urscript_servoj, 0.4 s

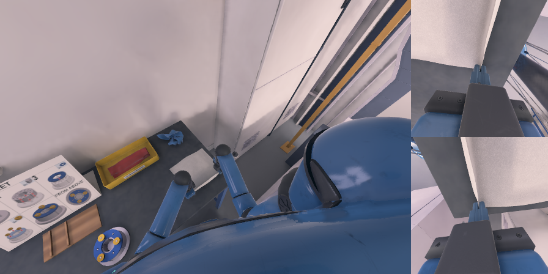R joints 6 -5 99 -1 -96 -111, 393 -251 32, -5 -1 -100, 96 26 -5, 3. L joints -42 0 93 3 -95 -33, 337 -27 32, -5 -2 -100, -97 -25 5, 3. Torso joints 822. Base. Camera 98 -28 888, 54 -22 -81, -38 -92 0
servoj([0.0982, -0.0883, 1.7246, -0.0188, -1.6808, -1.9318]) # right
rq_move(248) # right
servoj([-0.7297, 0.0041, 1.6256, 0.0441, -1.6527, -0.5819]) # left
rq_move(248) # left
set_torso([0.822])
set_base([0.000, 0.000, 0.0000])

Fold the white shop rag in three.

servoj([0.0538, 0.0281, 1.6464, -0.0537, -1.8185, -1.8949]) # right
rq_move(250) # right
servoj([-0.6320, 0.0835, 1.5807, 0.1215, -1.7638, -0.6641]) # left
rq_move(251) # left
set_base([0.000, 0.000, -0.0006])
